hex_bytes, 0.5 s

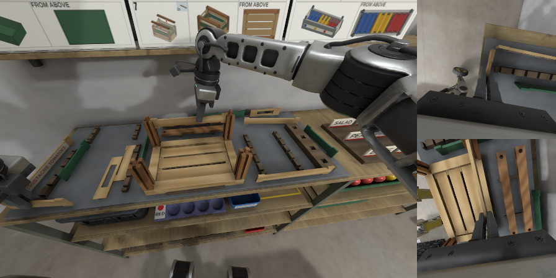R -30 275 383, -18 98 -2, -12 0 99, 5. L -464 364 140, -18 98 -2, -5 1 100, 5. Base. Camera 425, 0 70 71, 100 0 0

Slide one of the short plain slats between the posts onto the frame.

755801B61800800800FFF5619AF56979577EC3FFFF800800800
